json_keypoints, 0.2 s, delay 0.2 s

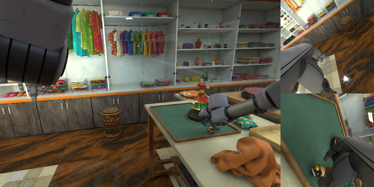R 391 -364 49, -4 -50 -86, 100 -8 0, 25, tips 15 18 124, 23 74 125, 5 43 74, -11 40 66, -27 38 60. L 593 424 290, 0 0 -100, -100 0 0, 96, tips 15 12 123, 26 -105 124, 5 -106 125, -16 -106 122, -40 -102 103. Base. Camera -96 301 440, 87 -43 -26, -45 -89 -3
{"right": {"points": [395.9, -304.1, 153.0, 368.4, -362.5, 49.3, 413.8, -366.0, 49.2], "thumb": [14.9, 18.1, 124.4], "index": [22.9, 73.8, 125.4], "middle": [5.0, 43.4, 74.0], "ring": [-11.3, 39.9, 65.7], "little": [-27.1, 37.7, 59.6]}, "left": {"points": [592.9, 424.4, 410.1, 535.0, 424.4, 290.1, 651.0, 424.4, 290.2], "thumb": [15.0, 12.0, 123.1], "index": [25.9, -105.4, 124.4], "middle": [5.0, -106.2, 125.3], "ring": [-16.1, -106.3, 121.7], "little": [-39.7, -102.0, 103.2]}, "base": [0.0, 0.0, 0.000]}

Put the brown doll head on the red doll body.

{"right": {"points": [395.6, -316.3, 133.2, 372.9, -374.3, 28.9, 409.7, -377.2, 29.1], "thumb": [14.9, 24.2, 124.4], "index": [22.7, 67.5, 125.4], "middle": [5.0, 43.4, 74.1], "ring": [-11.5, 40.6, 66.1], "little": [-27.2, 38.0, 59.3]}, "left": {"points": [592.8, 424.5, 410.1, 534.9, 424.5, 290.1, 650.9, 424.5, 290.1]}, "base": [0.1, 0.0, 0.000]}
